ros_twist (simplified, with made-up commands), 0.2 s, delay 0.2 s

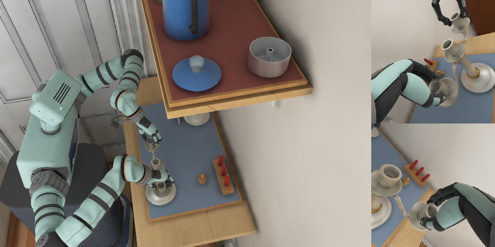R 483 -233 237, -1 0 -100, 98 19 -1, 27, tips 13 20 104, 20 59 105, 6 60 105. L 444 -37 238, -1 1 -100, -88 47 1, 26, tips 13 -21 104, 20 -59 106, 5 -59 106. Base. Camera 566 -798 1273, 1 63 -78, 100 -5 -3

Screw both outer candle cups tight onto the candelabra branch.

right_twist: {linear: {x: 0.001, y: 0.002, z: -0.002}, angular: {x: 0.01, y: -0.01, z: -2.02}}
right_gripper: {position: 0.010}
right_thumb: {thumb_x: 0.001, thumb_y: 0.007, thumb_z: -0.001}
right_index: {index_x: 0.000, index_y: 0.000, index_z: 0.000}
right_middle: {middle_x: 0.004, middle_y: -0.005, middle_z: -0.003}
left_twist: {linear: {x: 0.001, y: 0.003, z: 0.000}, angular: {x: 0.00, y: 0.03, z: -2.03}}
left_gripper: {position: 0.009}
left_thumb: {thumb_x: 0.000, thumb_y: -0.008, thumb_z: -0.002}
left_index: {index_x: -0.001, index_y: 0.005, index_z: -0.003}
left_middle: {middle_x: 0.000, middle_y: 0.005, middle_z: -0.001}
cmd_vel: {linear: {x: 0.000, y: 0.000}, angular: {z: 0.00}}
